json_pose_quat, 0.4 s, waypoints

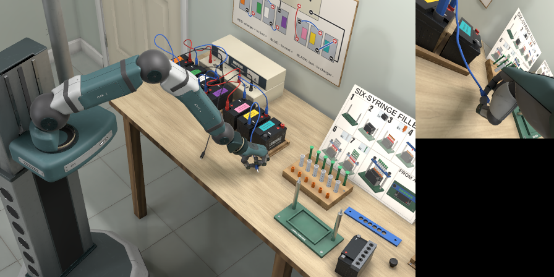R 522 470 813, 11 4 -99, 67 74 10, 0, tips 17 35 105, 19 55 108, 6 44 63. Base. Camera 1152 -749 2226, -42 60 -68, 81 58 2
{"arm": {"position": [0.522, 0.470, 0.813], "rotation": [0.043, 0.359, 0.932, 0.037], "gripper": 0.000, "thumb": [0.017, 0.035, 0.105], "index": [0.019, 0.055, 0.108], "middle": [0.006, 0.044, 0.063]}, "base": [0.000, 0.000, 0.000]}

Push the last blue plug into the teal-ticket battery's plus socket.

{"arm": {"position": [0.531, 0.517, 0.911], "rotation": [-0.069, 0.491, 0.847, 0.189], "thumb": [0.020, 0.051, 0.097], "index": [0.022, 0.040, 0.097], "middle": [0.007, 0.044, 0.063]}}
